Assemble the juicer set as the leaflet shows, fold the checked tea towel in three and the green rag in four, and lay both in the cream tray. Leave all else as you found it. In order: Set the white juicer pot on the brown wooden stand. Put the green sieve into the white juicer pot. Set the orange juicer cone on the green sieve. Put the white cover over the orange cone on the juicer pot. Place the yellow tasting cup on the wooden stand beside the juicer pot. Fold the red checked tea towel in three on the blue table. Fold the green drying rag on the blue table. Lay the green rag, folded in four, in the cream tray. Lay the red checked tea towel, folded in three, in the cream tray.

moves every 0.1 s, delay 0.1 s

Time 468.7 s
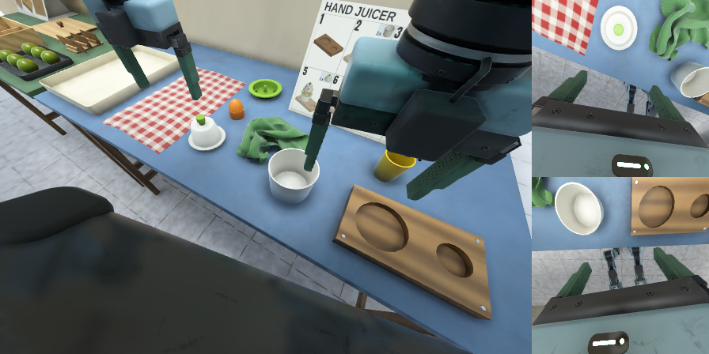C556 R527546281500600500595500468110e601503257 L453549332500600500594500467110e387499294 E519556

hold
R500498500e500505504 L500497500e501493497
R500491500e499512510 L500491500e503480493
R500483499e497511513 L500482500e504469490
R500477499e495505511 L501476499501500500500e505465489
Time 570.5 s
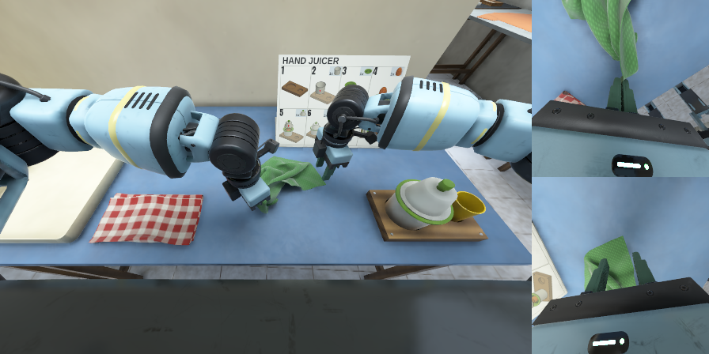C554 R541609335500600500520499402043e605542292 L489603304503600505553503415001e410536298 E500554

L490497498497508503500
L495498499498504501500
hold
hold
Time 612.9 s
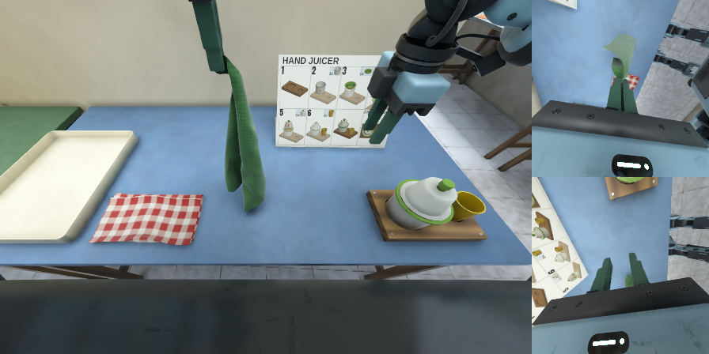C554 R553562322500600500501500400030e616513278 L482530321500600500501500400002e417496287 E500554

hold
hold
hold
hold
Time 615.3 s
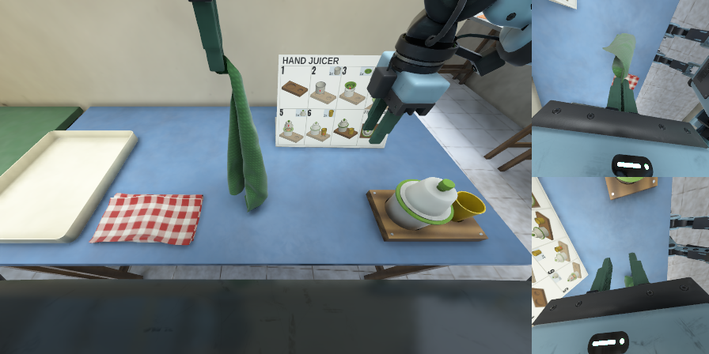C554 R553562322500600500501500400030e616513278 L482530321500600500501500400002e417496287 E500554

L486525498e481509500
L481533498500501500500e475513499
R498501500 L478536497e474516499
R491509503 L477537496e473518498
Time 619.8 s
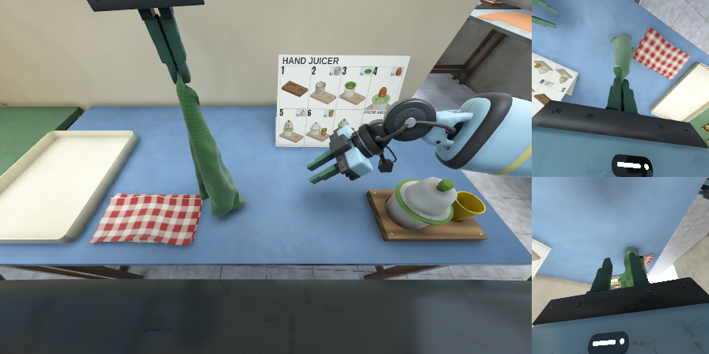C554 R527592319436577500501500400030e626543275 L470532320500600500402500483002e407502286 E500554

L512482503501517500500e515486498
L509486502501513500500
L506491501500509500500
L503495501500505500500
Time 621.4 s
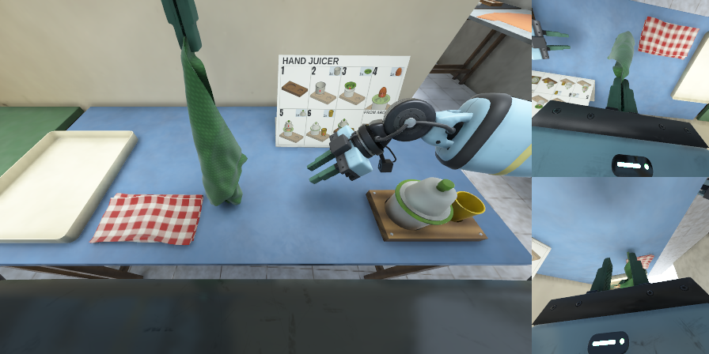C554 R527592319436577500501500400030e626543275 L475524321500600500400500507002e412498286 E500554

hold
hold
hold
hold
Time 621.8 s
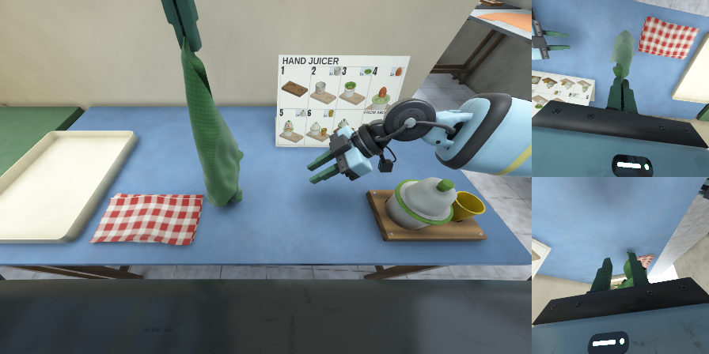C554 R527592319436577500501500400030e626543275 L475524321500600500400500507002e412498286 E500554

hold
hold
hold
hold
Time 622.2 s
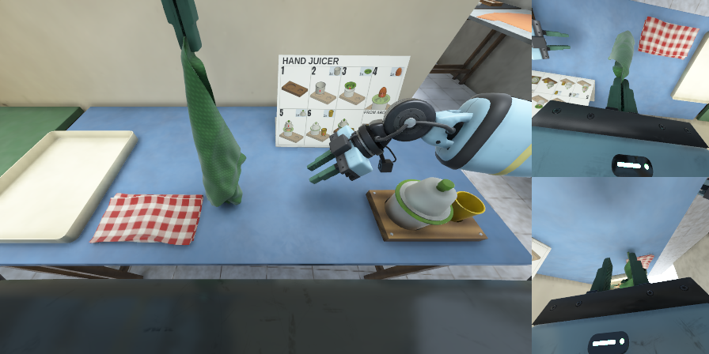C554 R527592319436577500501500400030e626543275 L475524321500600500400500507002e412498286 E500554

hold
hold
hold
hold
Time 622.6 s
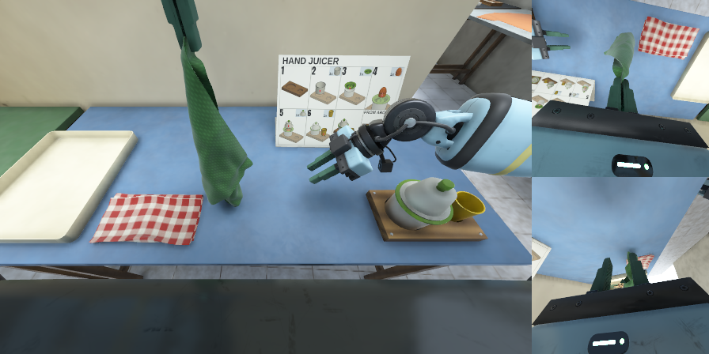C554 R527592319436577500501500400030e626543275 L475524321500600500400500507002e412498286 E500554

hold
hold
hold
hold
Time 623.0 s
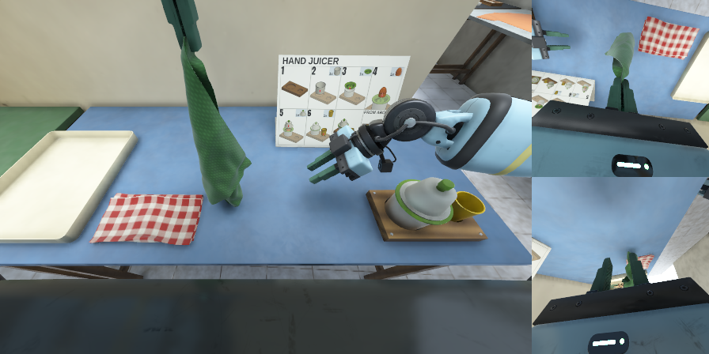C554 R527592319436577500501500400030e626543275 L475524321500600500400500507002e412498286 E500554

hold
hold
hold
hold
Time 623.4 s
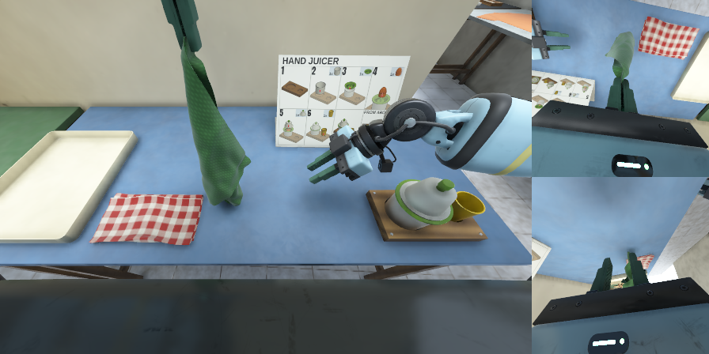C554 R527592319436577500501500400030e626543275 L475524321500600500400500507002e412498286 E500554

hold
hold
hold
hold
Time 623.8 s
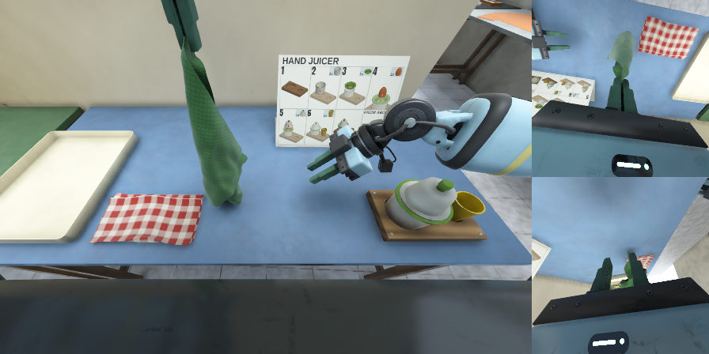C554 R527592319436577500501500400030e626543275 L475524321500600500400500507002e412498286 E500554

hold
hold
hold
hold
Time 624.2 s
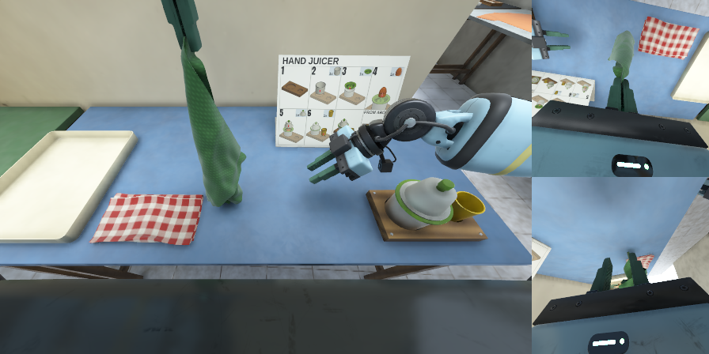C554 R527592319436577500501500400030e626543275 L475524321500600500400500507002e412498286 E500554

hold
hold
hold
hold
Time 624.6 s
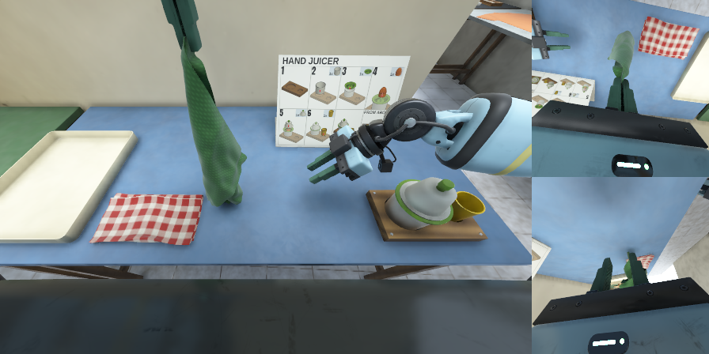C554 R527592319436577500501500400030e626543275 L475524321500600500400500507002e412498286 E500554

hold
hold
hold
hold
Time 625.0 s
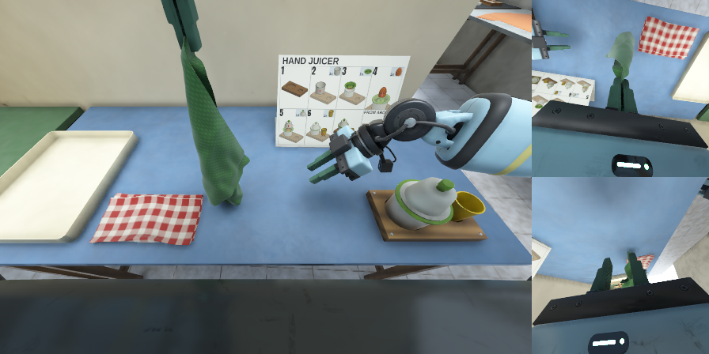C554 R527592319436577500501500400030e626543275 L475524321500600500400500507002e412498286 E500554

hold
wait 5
R498499500500500501504
R487495503499498503500
R474490506499494505500
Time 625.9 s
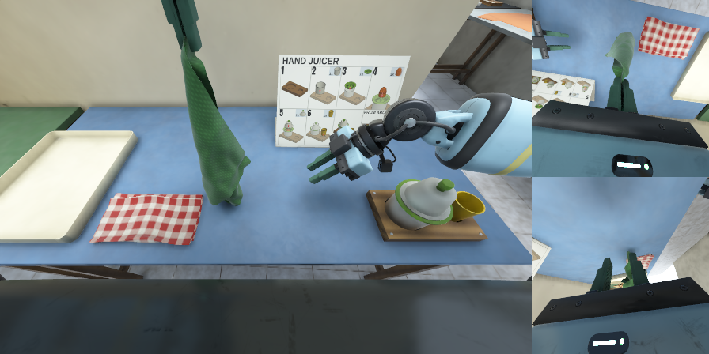C554 R526591320435576499501500400034e625544277 L475524321500600500400500507002e412498286 E500554

R461486509499491507500e475502525
R453483510499490508500
R450481511499490509500
R452481510499490509500
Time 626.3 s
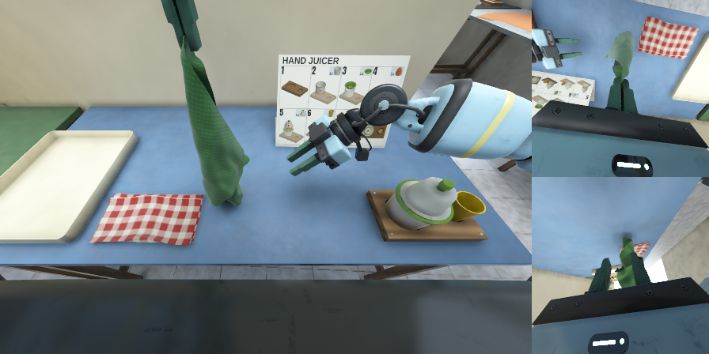C554 R509585323428569488515499401034e611545289 L475524321500600500400500507002e413498286 E500554

R463486508499492507500
R475490506499495505500
R487495503500497503500
hold
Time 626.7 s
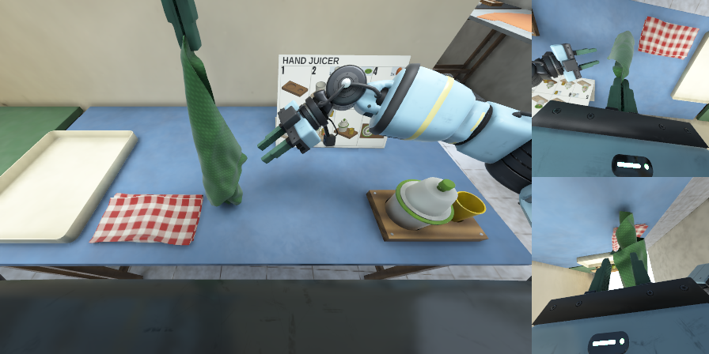C554 R494579326424562479526499403034e600548295 L475524321500600500400500507002e413498286 E500554

R500500500
hold
hold
hold
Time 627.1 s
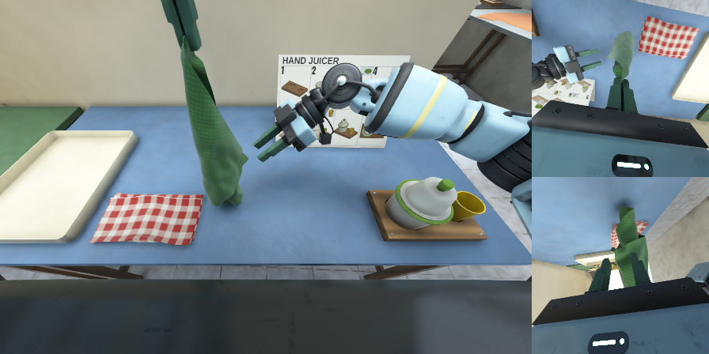C554 R494579326424561479526500404034e600548295 L475524321500600500400500507002e412498286 E500554

R500500500
hold
hold
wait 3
R493508499
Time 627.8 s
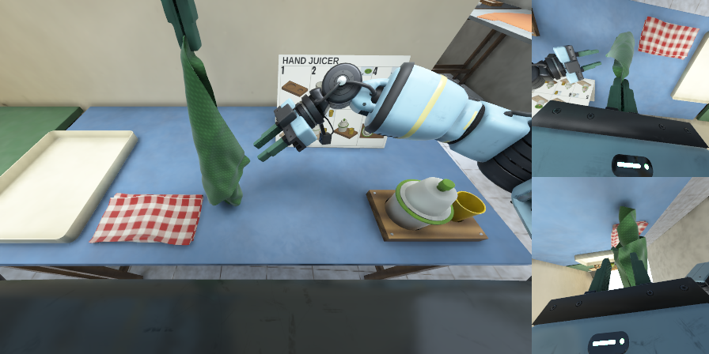C554 R494579326424561479526500404034e600548295 L475524321500600500400500507002e412498286 E500554

R487515499
R485517498 L500500500
R486513497
R488511497e492502503
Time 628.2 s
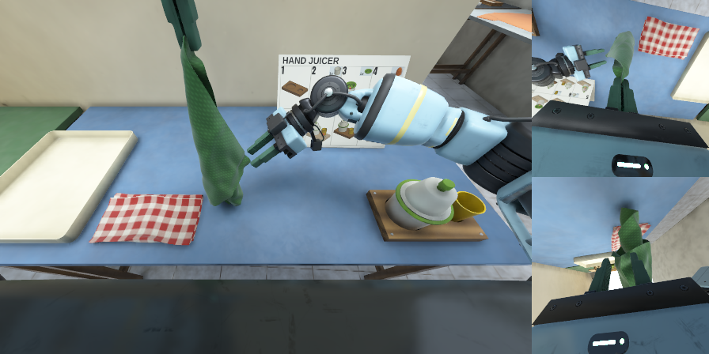C554 R488585325424561479526500404034e596551296 L475524321500600500400500507002e413498286 E500554

R489509497
R493505498
hold
hold
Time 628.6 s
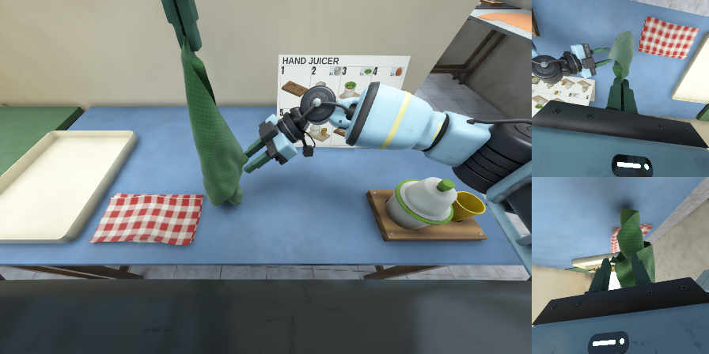C554 R485588324424561479526500404034e594552297 L475524321500600500400500507002e412498286 E500554

hold
hold
R500500500500500500465
hold
hold
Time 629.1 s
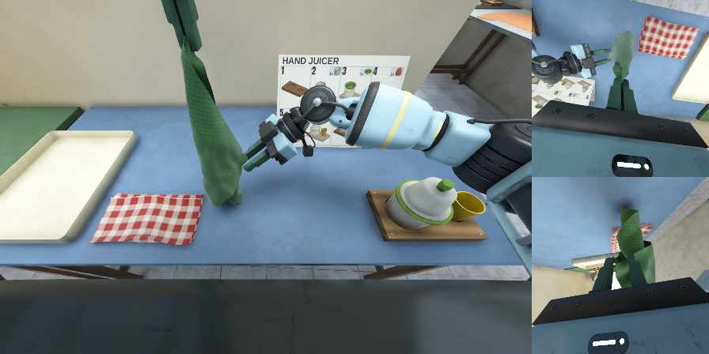C554 R485588324424561479526500404012e594552297 L475524321500600500400500507002e412498286 E500554

hold
hold
hold
hold
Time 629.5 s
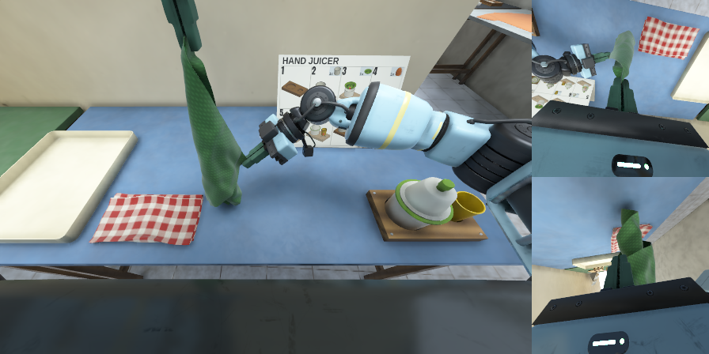C554 R485588324424561479526500404002e594552297 L475524321500600500400500507002e412498286 E500554

hold
hold
R503495499500501497500 L500502499500496500500
R506490498501502494500 L499504498499491500500
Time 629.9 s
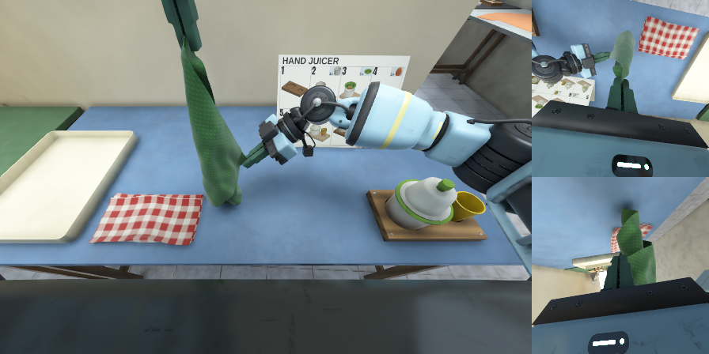C554 R485587324425563480526499403002e594550297 L475524321500600500400500505002e412498286 E500554

R508485496501502492500 L498505497499487500500
R510482496501502491500 L498506496500484500500
R511480496501502490500 L498506496500482500500e493497495
R511480495501503490500 L498506496500482500500
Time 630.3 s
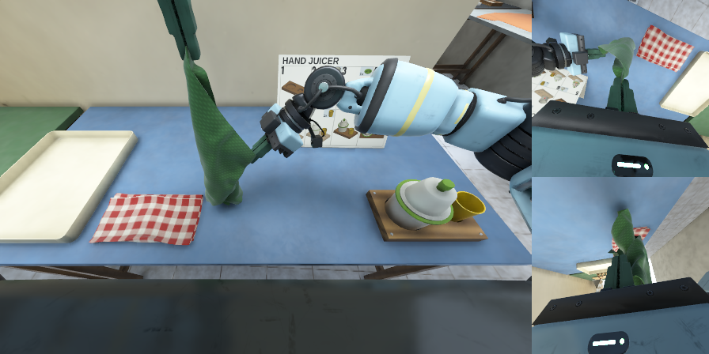C554 R489580323433572483522498403002e596540297 L474527320500600500402500482002e410498285 E500554

R512481495501503490500 L498506495500482500500
R512481495501502490500 L498506495500482500500
R512482495501502490500 L497506495500482500500
R513482494501503490500e501473495 L497506494500482500500e493497495
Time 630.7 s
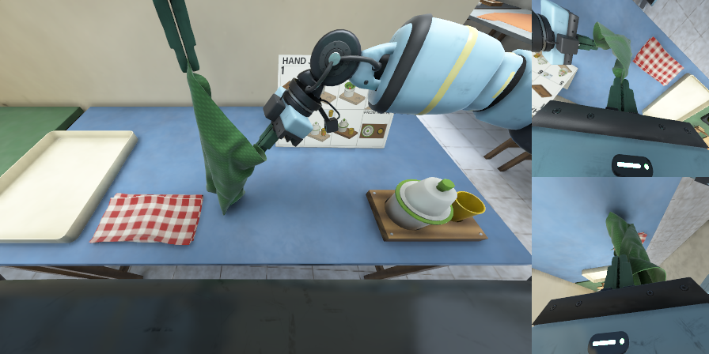C554 R495571320444582487518497402002e596529296 L473530318500600500410500456002e407498284 E500554

R514483494501503490500 L497506494500482500500e493496494
R515482494501502490500 L497506494500482500500e493497494
R516483493501502490500 L497506494500482500500
R518482492501503490500 L497506494500482500500
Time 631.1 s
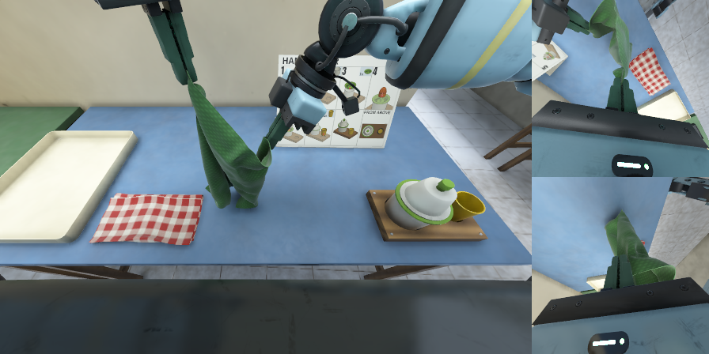C554 R501564318457590491514497401002e597518293 L472532315500600500426500433002e405496281 E500554

R520481492501503490500 L497506493500482500500
R521480491501502490500 L497506493500482500500
R522481490501502490500 L496506493500482500500e493496493
R523482490501503490500 L496505493499482499500e493496493
